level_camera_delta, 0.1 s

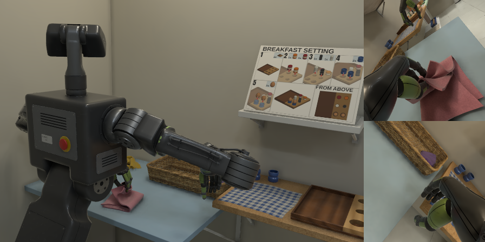R 108 584 1284, 0 100 1, 30 -1 95, 45, tips 15 17 124, 21 76 125, 4 77 125, -12 77 122, -27 79 109. L -242 653 1448, 26 96 -8, -92 27 29, 0, tips 20 -49 121, 22 -66 125, 4 -45 124, -13 -52 121, -28 -54 109. Base. Camera 707, 1 23 97, 100 -2 0

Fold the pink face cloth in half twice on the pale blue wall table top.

R500500500500500500501t500500500l500500500 L495509503500501499500t500476486i499515495m501507495r500500500l500500500 B500500500
